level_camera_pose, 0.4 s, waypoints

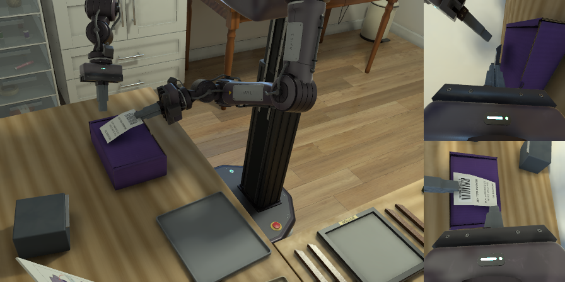R -263 685 976, 9 78 -62, -85 -26 -46, 0. L -159 698 962, -87 17 -47, 15 99 8, 0. Base. Camera 1623, 4 63 78, 100 -7 0
R434671494509578438415474454000 L460675491413517453515599508000 B500500500

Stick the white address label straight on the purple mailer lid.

R438675487509578438415474454000 L461681491413517453515599508000
